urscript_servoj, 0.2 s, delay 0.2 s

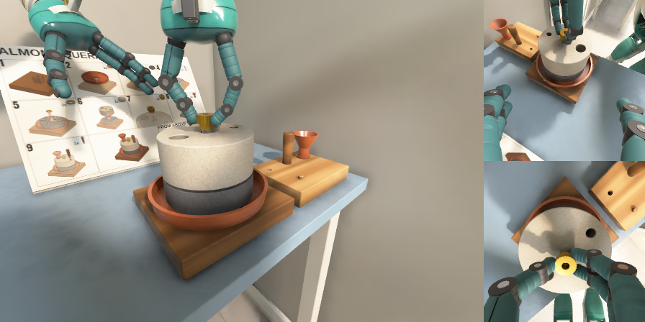R joints 124 22 -87 73 108 -83 160, 477 104 959, 0 0 -100, 9 -100 0, 17, tips 0 -18 146, 12 16 147, -12 17 147. L joints 70 63 -21 75 -67 105 -165, 519 267 993, -17 -65 -74, -97 26 -1, 126, tips 0 76 146, 12 -74 147, -12 -75 146. Torso joints 432. Base. Head 8 22. Camera 195 13 1005, 92 13 -37, 14 -99 0
servoj([2.1686, 0.3847, -1.5132, 1.2782, 1.8797, -1.4457, 2.7983]) # right
rq_move(220) # right
set_thumb([0.000, -0.018, 0.146]) # right
set_index([0.012, 0.016, 0.147]) # right
set_middle([-0.012, 0.017, 0.147]) # right
servoj([1.2186, 1.1082, -0.3724, 1.3052, -1.1737, 1.8309, -2.8750]) # left
rq_move(0) # left
set_thumb([0.000, 0.076, 0.146]) # left
set_index([0.012, -0.074, 0.147]) # left
set_middle([-0.012, -0.075, 0.146]) # left
set_torso([0.432])
set_base([0.000, 0.000, 0.0000])
set_head([0.1379, 0.3825])

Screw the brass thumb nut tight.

servoj([2.1720, 0.3861, -1.5211, 1.2825, 1.8832, -1.4371, 2.9234]) # right
rq_move(216) # right
set_thumb([0.000, -0.020, 0.146]) # right
set_index([0.012, 0.018, 0.147]) # right
set_middle([-0.012, 0.018, 0.147]) # right
rq_move(1) # left
set_middle([-0.012, -0.074, 0.146]) # left
set_base([0.000, 0.000, 0.0001])
